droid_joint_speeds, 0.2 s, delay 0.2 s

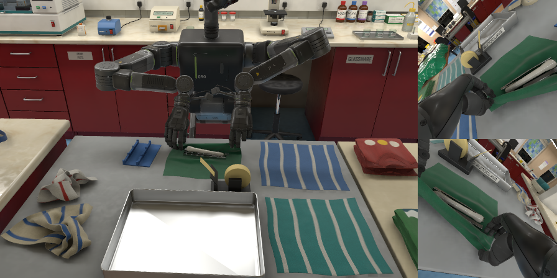R joints 100 34 -96 124 -130 93 -77, 474 -96 814, 1 0 -100, 98 -21 1, 41, tips 14 19 124, 21 74 125, 4 74 125, -13 73 122, -28 75 109. L joints -51 147 57 115 64 -57 86, 529 109 850, 0 1 -100, -100 9 0, 0, tips 19 -46 123, 29 -52 125, 5 -48 122, -10 -43 56, -22 -42 51. Torso joints 170. Base. Camera 1634 68 1520, -86 -4 -51, -5 100 0

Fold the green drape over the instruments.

[0.00, 0.00, 0.00, -0.01, 0.00, -0.01, -0.01, 1.00, 0.006, 0.061, -0.026, -0.002, -0.043, -0.013, 0.005, -0.029, -0.004, 0.000, -0.018, 0.000, 0.005, -0.012, 0.000, 0.00, 0.00, 0.00, 0.01, 0.00, 0.00, 0.01, 1.00, 0.000, 0.000, 0.000, 0.000, 0.000, 0.000, 0.000, 0.000, 0.000, 0.000, 0.000, 0.000, 0.000, 0.000, 0.000, 0.000, 0.000, 0.000, 0.00]
